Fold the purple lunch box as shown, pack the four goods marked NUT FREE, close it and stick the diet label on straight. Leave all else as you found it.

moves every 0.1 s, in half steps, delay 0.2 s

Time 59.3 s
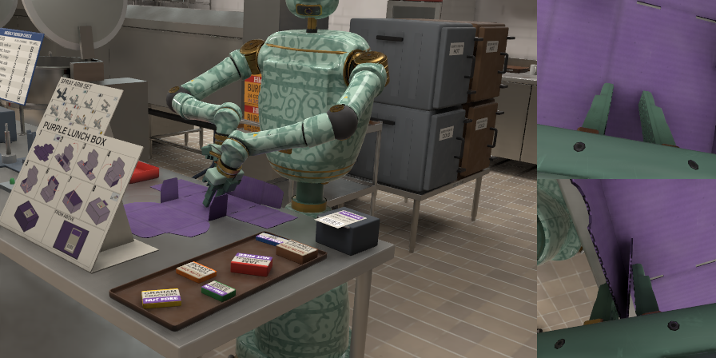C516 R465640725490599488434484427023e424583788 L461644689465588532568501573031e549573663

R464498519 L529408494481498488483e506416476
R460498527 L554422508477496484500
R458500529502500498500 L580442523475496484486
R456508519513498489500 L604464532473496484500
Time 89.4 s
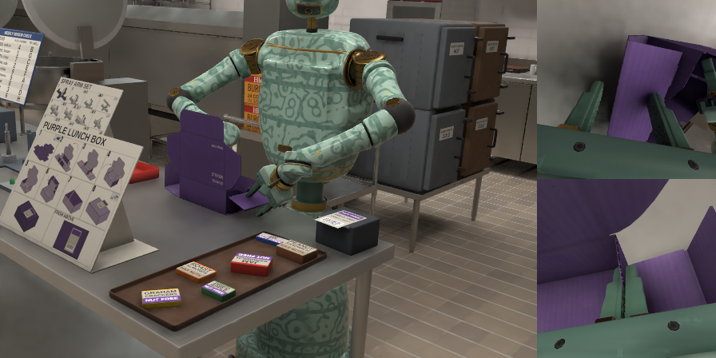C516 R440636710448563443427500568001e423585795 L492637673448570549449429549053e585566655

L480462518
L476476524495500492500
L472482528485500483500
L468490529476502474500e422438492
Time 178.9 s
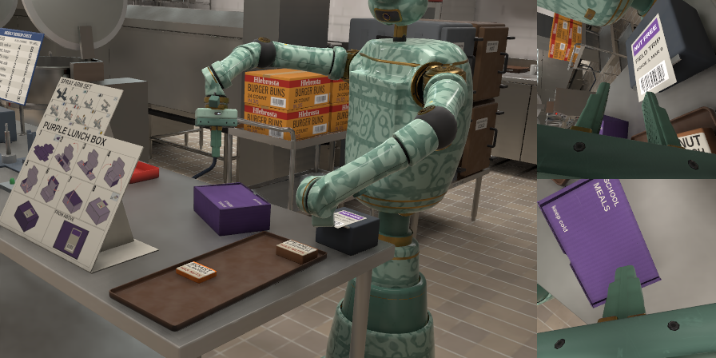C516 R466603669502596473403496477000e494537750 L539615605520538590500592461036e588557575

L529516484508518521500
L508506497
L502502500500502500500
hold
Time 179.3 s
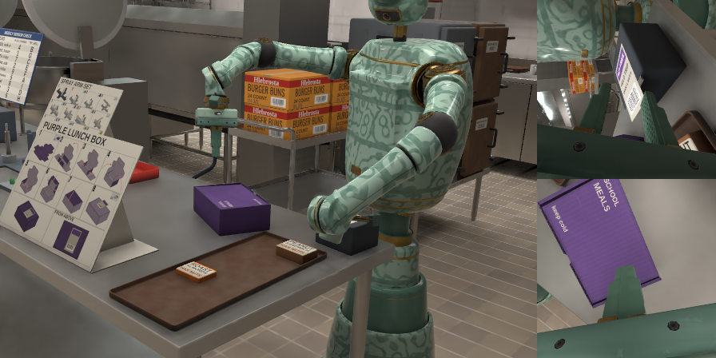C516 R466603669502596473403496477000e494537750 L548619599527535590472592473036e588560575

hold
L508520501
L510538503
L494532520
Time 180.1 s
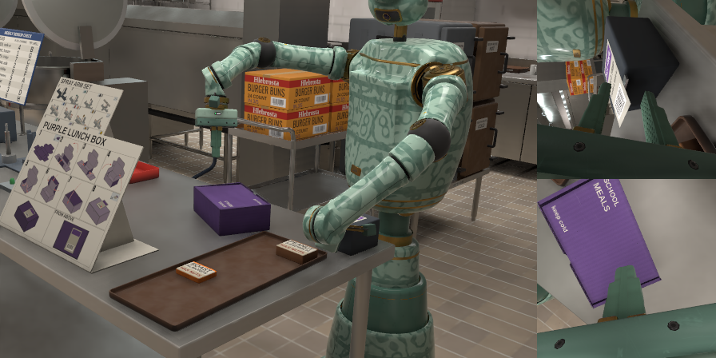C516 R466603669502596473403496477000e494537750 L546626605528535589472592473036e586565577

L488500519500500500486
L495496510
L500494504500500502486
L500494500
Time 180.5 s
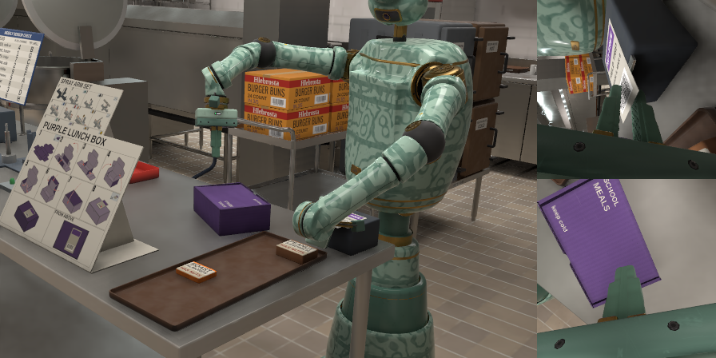C516 R466603669502596473403496477000e494537750 L542627611528534590472592473014e583566578

L502502500
hold
L500506498
L500502498
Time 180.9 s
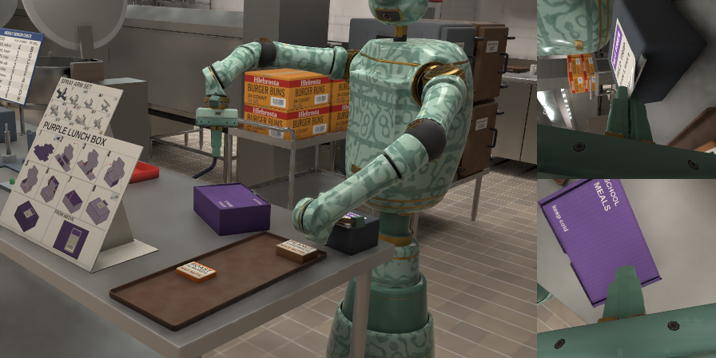C516 R466603669502596473403496477000e494537750 L542624612528533590473593474000e584565578

L500494496
L499478492498500502500
L497462488e507472493
L497446486
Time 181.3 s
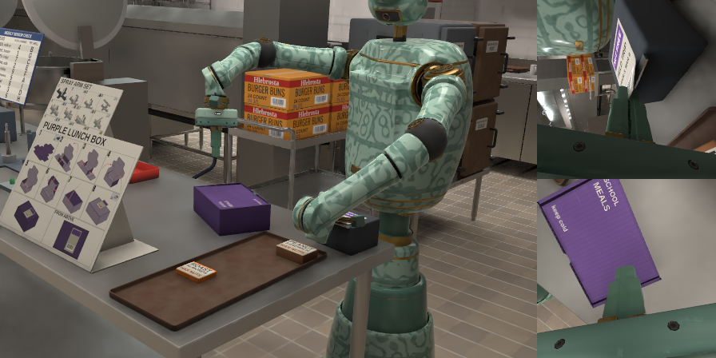C516 R466603669502596473403496477000e494537750 L542623612528534590473592473000e584565578

L497434486
L497428488
L497430490
L498456494
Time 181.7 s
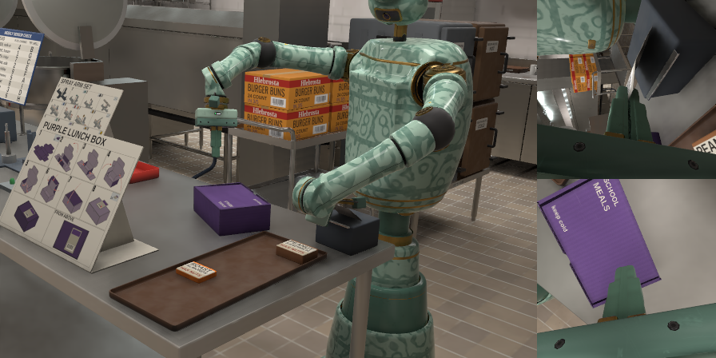C516 R466603669502596473403496477000e494537750 L541611608527535590472592473000e587558575

hold
hold
hold
hold
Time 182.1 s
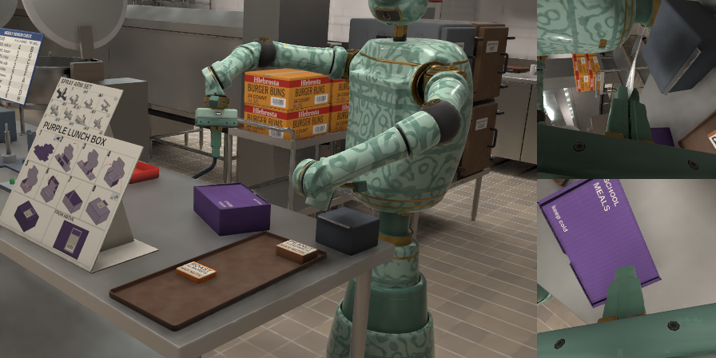C516 R466603669502596473403496477000e494537750 L540603607528535590472592473000e589554574

L488498527500484500500
L471498556500468500500
L462498567502460498500
L457498567502454498500e541502491
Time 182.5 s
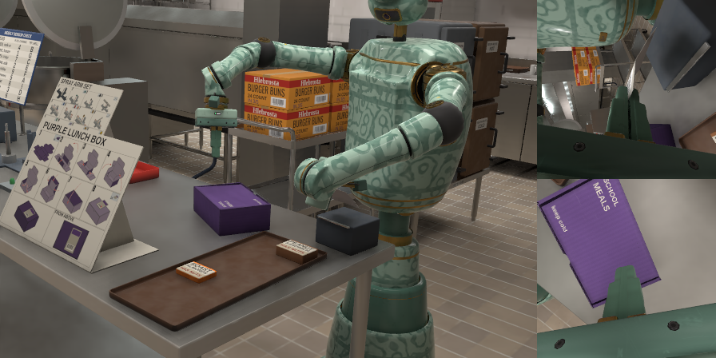C516 R466603669502596473403496477000e494537750 L538603611520535592474592471000e591554574

L449498566502448498500
L441496565504444500500
L437496559504440500500
L434498553502438498500
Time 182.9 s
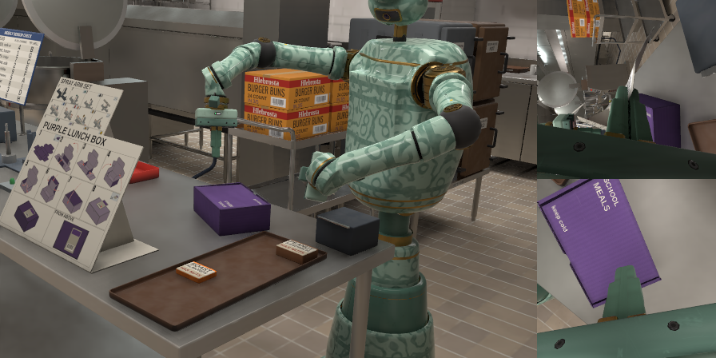C516 R466603669502596473403496477000e494537750 L527603626488533594487593465000e599556572

L428498548502434500500
L427500540502432500500
L427500532502430500500
L428502526502430500500
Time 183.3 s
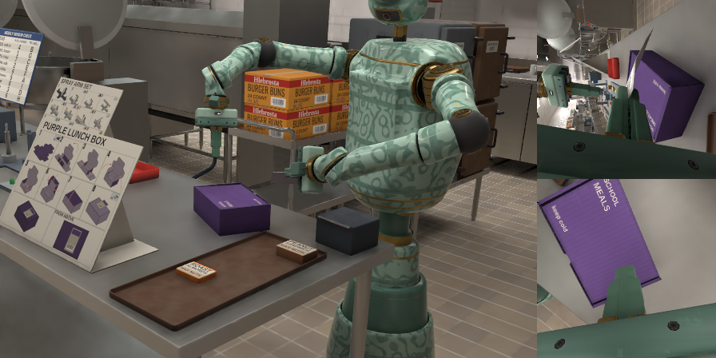C516 R466603669502596473403496477000e494537750 L512603638447532579504594465000e604558572

L430504524502428498500e448542518
L434506523502428498500e433558529
L442510519502430500500e420572546
L446510520502428502500
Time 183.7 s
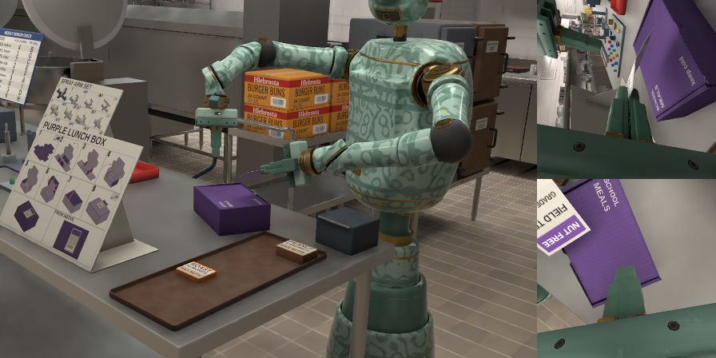C516 R466603669502596473403496477000e494537750 L496604644415532543521594473000e596564574

L452510522502430504500
L460510527502432506500
L470512530502434506500
L477512532500436506500
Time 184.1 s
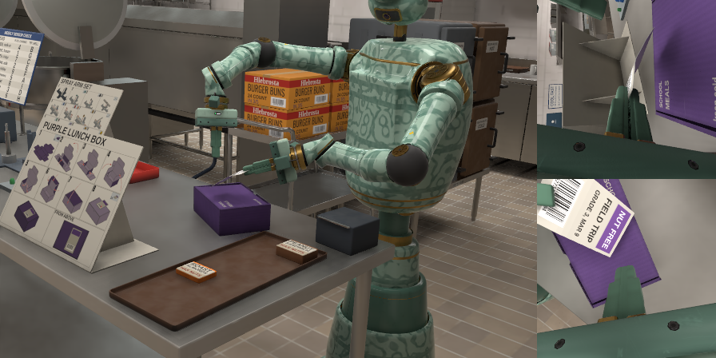C516 R466603669502596473403496477000e494537750 L484606648405529496530595488000e578582588

L487512537499438508500
L495512542497442508500e470556654
L500512546497446508500
L506510549498450506500
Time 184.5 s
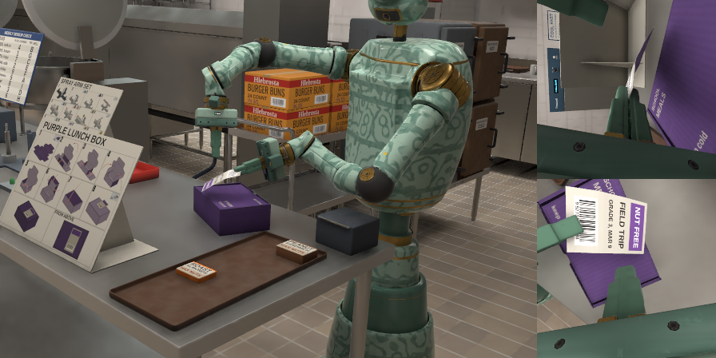C516 R466603669502596473403496477000e494537750 L480609656415525453527596502000e567602618

L512510547498456504500
L515508543498464502500e489492609
L510504527498480502500e491488561
Le496496520
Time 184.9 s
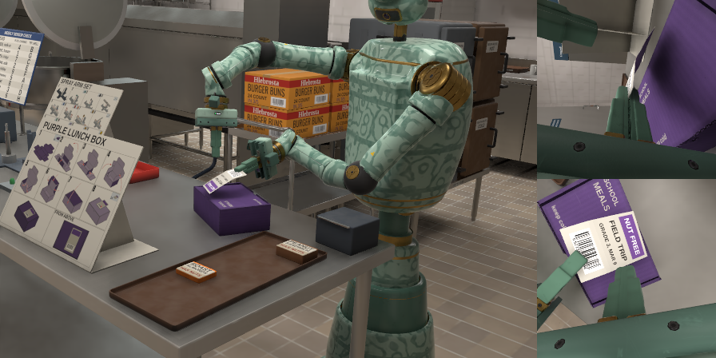C516 R466603669502596473403496477000e494537749 L481612666436521426522597509000e564607649

L502500500
hold
L500500502
L496504502
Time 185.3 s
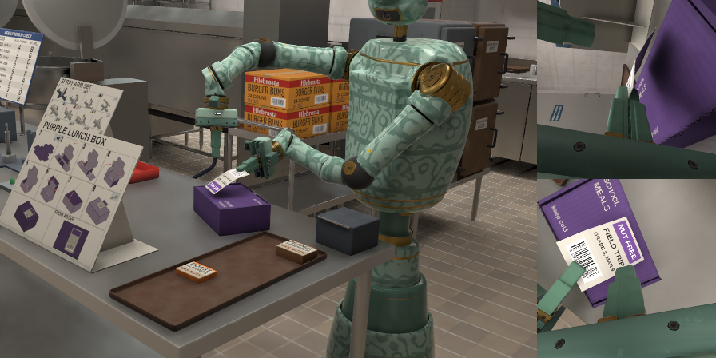C516 R466603669502596473403496477000e494537749 L482612668440520422520597509000e563606657

R500502500502500500500 L494508500
R500516494506500502500 L498510500
R503532486512500505500 L502514500
R503544482515500507500 L506518502
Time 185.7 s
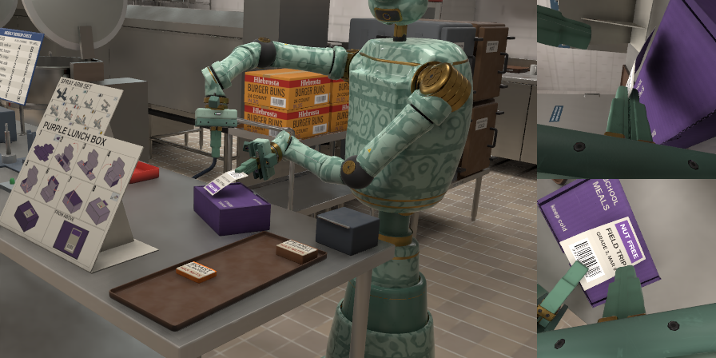C516 R465603669502596474403496477000e494537749 L481613668440520422520597509000e562606657

R501548482517500507500 L510518503e500500498
R501548482517500507500 L510520505e498500496
R501548482515500509500 L508522503e500502500
R503546484515500509500 L508522503e504504502
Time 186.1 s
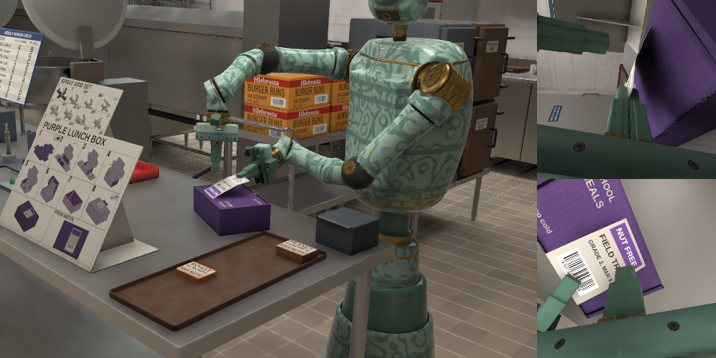C516 R466613665498599485403494476000e496540739 L482617669440520423520598509000e563606657

R503538486513500507500 L506518502e504502502
R501530490508500505500 L504514502e500500502
R500524496 L504508502e496498500
R500518502 L502504500
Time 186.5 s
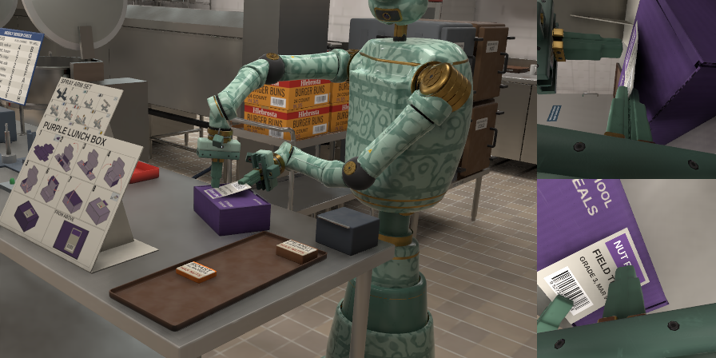C516 R466623662493600496404492475000e500547728 L483622669440520423520597509000e563606657

R500514502 L500500500500500500510
R500508500
L502496500500500500507
hold
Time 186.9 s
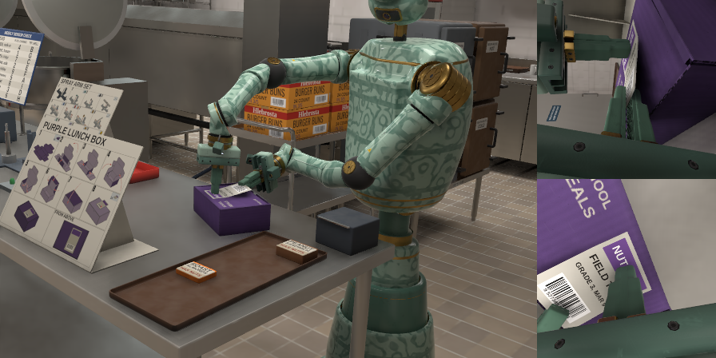C516 R466626662492600496404491475000e502549726 L484623669440520423520598509011e563606657

L500496500
hold
L502496502
L512496503
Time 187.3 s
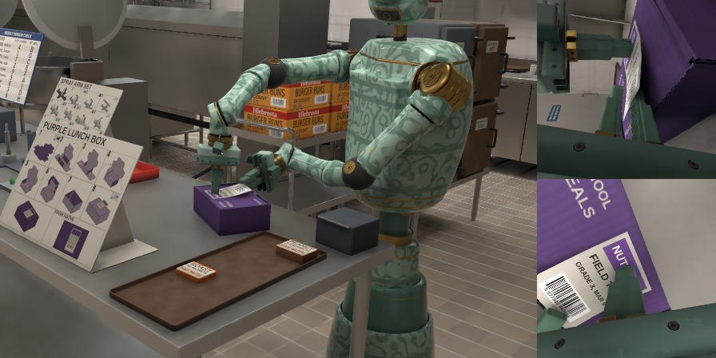C516 R466626662492600497404491475000e502550726 L484622670440520423520597509011e563606657

R502504500 L520494506
R504494500 L528494502
R512486505 L535490495500498500510
R531484513 L537484467
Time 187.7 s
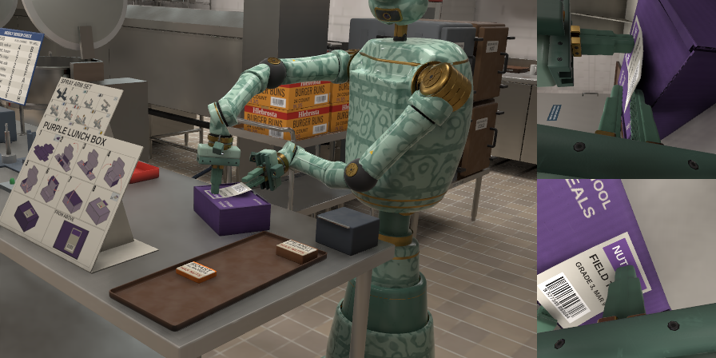C516 R466626662492600497404491475000e502550726 L487621670440520423520597509011e565607657

R546488522 L539480439500500500509
R539500517e490474525 L539476417e531518416
R521512508 L534470404498498502510e527510410
R508516503 L528464398e527502410
